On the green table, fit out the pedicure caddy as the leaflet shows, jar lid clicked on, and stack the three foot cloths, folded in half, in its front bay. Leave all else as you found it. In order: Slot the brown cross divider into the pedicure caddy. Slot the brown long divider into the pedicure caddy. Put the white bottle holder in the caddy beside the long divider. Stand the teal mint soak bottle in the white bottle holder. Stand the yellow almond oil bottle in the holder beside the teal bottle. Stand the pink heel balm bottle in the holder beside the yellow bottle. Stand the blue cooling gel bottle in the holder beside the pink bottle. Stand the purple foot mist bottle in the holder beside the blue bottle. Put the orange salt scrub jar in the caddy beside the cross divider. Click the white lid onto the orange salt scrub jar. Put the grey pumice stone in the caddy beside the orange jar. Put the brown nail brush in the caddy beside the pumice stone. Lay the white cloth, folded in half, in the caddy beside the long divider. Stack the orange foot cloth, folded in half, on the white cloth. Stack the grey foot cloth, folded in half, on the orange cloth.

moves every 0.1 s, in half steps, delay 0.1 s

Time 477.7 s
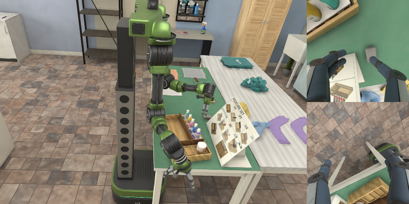C534 R552735420500600500411500546126t500425646i512574647m488574647e521700510 L618738581502600500532500595056t500537646i512464647m488464647e543696613

L524534559495462484500
L531538537493466484500
L531548517494476486500
L524556507496484490500
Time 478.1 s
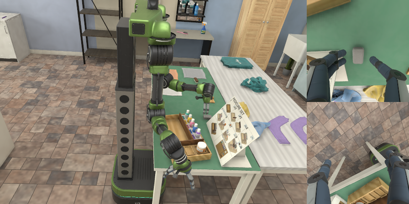C534 R552735420500600500411500546126t500425646i512574647m488574647e521700510 L623744590510599498511501599056t500537646i512464647m488464647e541698618

L516558499
L510554498
L506546498
L504536498
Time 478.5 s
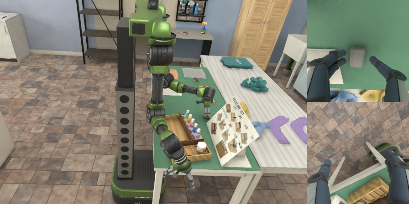C534 R552735420500600500411500546126t500425646i512574647m488574647e521700510 L626753590513599498506502600056t500537646i512464647m488464647e542697617

L500522500
hold
hold
hold
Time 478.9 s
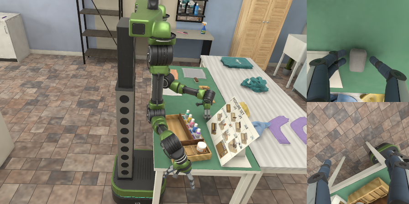C534 R552735420500600500411500546126t500425646i512574647m488574647e521700510 L626757590514599497506502600056t500537646i512464647m488464647e543697617

L498500502
hold
L500500500t500495500i500505500m500506500
L500500500
L502500500498500500500t500495500i500505500
L502502502t500495500i500506500m500506500
